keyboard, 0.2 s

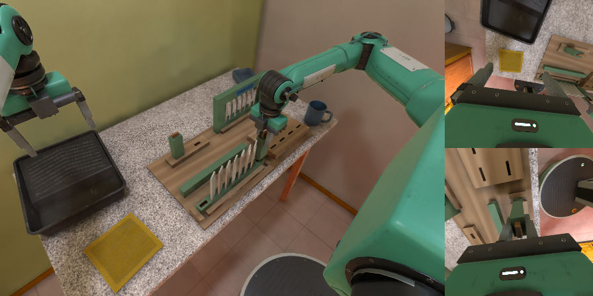R 156 551 546, 1 100 0, 69 0 -72, 25. L -329 349 348, 0 100 0, 69 0 72, 110. Camera 701, 2 74 68, 100 -3 0

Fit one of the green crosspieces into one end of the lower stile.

R> a2 f4 x25
